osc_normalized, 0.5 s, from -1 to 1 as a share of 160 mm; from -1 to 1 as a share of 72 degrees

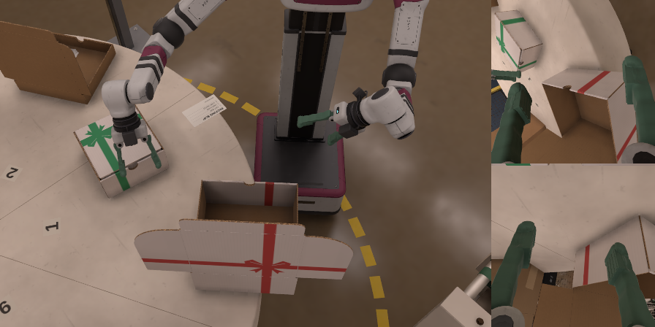R 512 -481 156, 46 17 -87, -32 95 2, 78. L 436 -18 244, -15 -66 -74, -2 74 -67, 100. Camera 1183 -148 1272, -53 -4 -85, -6 100 -1

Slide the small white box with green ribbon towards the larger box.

[-0.455, -0.501, -0.040, -0.008, -0.010, 0.118, -0.99, 0.000, 0.000, 0.000, 0.000, 0.000, 0.000, -1.00]
